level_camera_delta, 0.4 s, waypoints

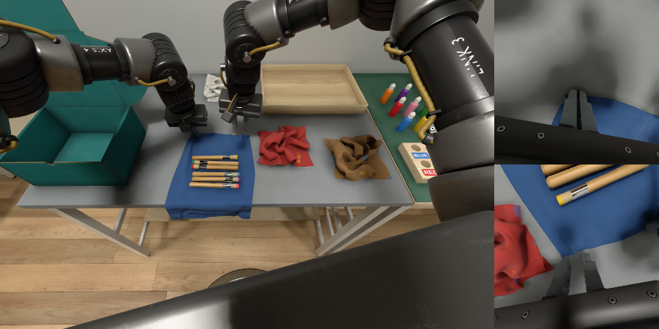R -22 455 464, -5 99 13, -99 -7 13, 20. L -173 498 477, -1 97 24, 100 0 3, 2. Base. Head -14 55. Camera 513, 0 82 57, 100 0 0

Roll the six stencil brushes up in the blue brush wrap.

R499495485496518504540 L500502500500500500502
